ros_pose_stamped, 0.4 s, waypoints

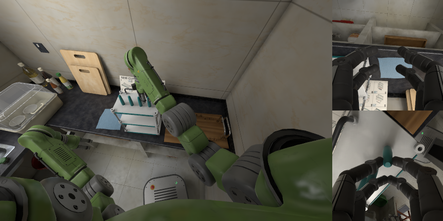R 561 43 395, -1 -1 -100, -92 -38 1, 10, tips 18 -12 146, 18 14 146, -18 5 144, -18 -6 144. L 398 434 247, 22 -5 -97, 26 96 0, 32, tips 18 24 146, 18 -24 147, -18 -24 146, -18 24 146. Base. Camera 105 -9 899, 57 -9 -81, -16 -99 0
right_pose: {position: {x: 0.5609, y: 0.0428, z: 0.3952}, orientation: {x: 0.831, y: -0.556, z: -0.001, w: 0.004}}
right_gripper: {position: 0.0103}
right_thumb: {thumb_x: 0.0184, thumb_y: -0.0124, thumb_z: 0.1461}
right_index: {index_x: 0.0184, index_y: 0.0139, index_z: 0.1460}
right_middle: {middle_x: -0.0184, middle_y: 0.0049, middle_z: 0.1438}
right_ring: {ring_x: -0.0184, ring_y: -0.0062, ring_z: 0.1438}
left_pose: {position: {x: 0.3976, y: 0.4343, z: 0.2469}, orientation: {x: 0.132, y: 0.985, z: -0.013, w: 0.113}}
left_gripper: {position: 0.0320}
left_thumb: {thumb_x: 0.0183, thumb_y: 0.0236, thumb_z: 0.1464}
left_index: {index_x: 0.0184, index_y: -0.0244, index_z: 0.1469}
left_middle: {middle_x: -0.0184, middle_y: -0.0238, middle_z: 0.1463}
left_ring: {ring_x: -0.0184, ring_y: 0.0235, ring_z: 0.1462}
base: {forward: 0.0000, left: 0.0000, turn_left: 0.000}

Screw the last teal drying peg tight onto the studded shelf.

right_pose: {position: {x: 0.5774, y: 0.0397, z: 0.3948}, orientation: {x: 0.472, y: -0.882, z: -0.003, w: 0.001}}
right_gripper: {position: 0.0000}
right_thumb: {thumb_x: 0.0187, thumb_y: 0.0007, thumb_z: 0.1401}
right_index: {index_x: 0.0184, index_y: -0.0050, index_z: 0.1376}
right_middle: {middle_x: -0.0184, middle_y: -0.0071, middle_z: 0.1378}
right_ring: {ring_x: -0.0184, ring_y: 0.0054, ring_z: 0.1385}
left_pose: {position: {x: 0.3977, y: 0.4342, z: 0.2469}, orientation: {x: 0.132, y: 0.985, z: -0.012, w: 0.113}}
left_thumb: {thumb_x: 0.0183, thumb_y: 0.0237, thumb_z: 0.1464}
left_index: {index_x: 0.0184, index_y: -0.0244, index_z: 0.1468}
left_middle: {middle_x: -0.0184, middle_y: -0.0239, middle_z: 0.1462}
left_ring: {ring_x: -0.0184, ring_y: 0.0230, ring_z: 0.1462}
base: {forward: 0.0001, left: 0.0001, turn_left: 0.000}
